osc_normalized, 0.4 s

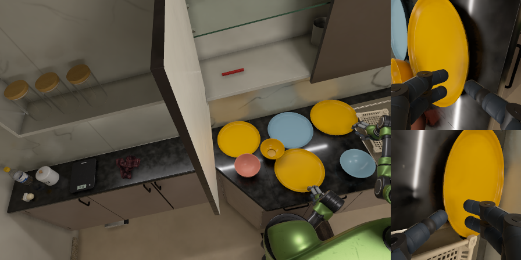R 687 -426 71, 67 27 -69, 64 26 72, 20, tips 0 -19 145, 12 18 146, -12 18 146. L 379 -62 70, 72 3 -69, -69 -2 -72, 20, tips 0 19 145, 12 -18 147, -12 -18 147. Base. Camera -32 356 1474, 56 8 -83, -12 -98 -18

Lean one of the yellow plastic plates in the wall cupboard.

[0.000, 0.000, 0.000, 0.000, 0.000, 0.000, 0.69, 0.000, 0.000, 0.000, 0.000, 0.000, 0.000, 0.000, 0.000, 0.000, 0.092, 0.005, -0.173, -0.015, 0.130, -0.001, 0.68, 0.000, 0.000, 0.000, 0.000, 0.000, 0.000, 0.000, 0.000, 0.000, 0.000, 0.000, 0.000]
